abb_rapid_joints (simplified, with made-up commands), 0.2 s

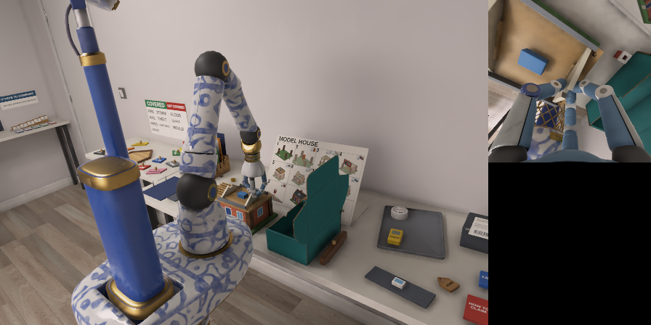R joints -14 22 1 126 4 30 102, 414 108 934, 2 5 -100, 1 -100 -5, 3, tips 0 -13 146, 6 6 144, -6 6 144. Torso joints 581. Base. Camera -447 -671 1548, 67 64 -38, 65 -75 -10
MoveAbsJ [-14.4,21.9,1.1,126.3,3.8,29.8,101.8], v10, fine, tool0;
g_MoveTo 3.4;
Set_thumb [0.0,-13.0,145.9];
Set_index [5.7,5.7,143.6];
Set_middle [-5.7,5.6,143.8];
Set_torso [581.5];
Set_base [0.0,0.0,0.0];

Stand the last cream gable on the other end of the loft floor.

MoveAbsJ [-13.6,23.3,1.6,125.2,4.5,30.6,100.8], v30, fine, tool0;
g_MoveTo 0.0;
Set_thumb [0.0,1.9,137.9];
Set_index [-8.1,-4.5,133.5];
Set_middle [8.2,-4.5,133.7];
Set_base [-0.1,-0.2,0.0];
